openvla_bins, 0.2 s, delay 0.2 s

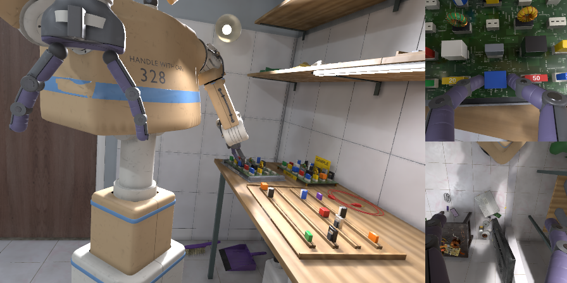R -166 -20 339, -11 98 19, 98 7 20, 126, tips 0 -74 146, 0 74 147. L 147 106 1368, 37 85 38, 39 23 -89, 27, tips 0 21 146, 0 -22 146. Base. Camera 1204, 11 -97 -19

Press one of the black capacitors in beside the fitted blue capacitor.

128 128 128 128 128 128 255 128 128 128 128 128 128 128 125 127 128 128 128 68 128 129 128 128 128 128 128 128 128
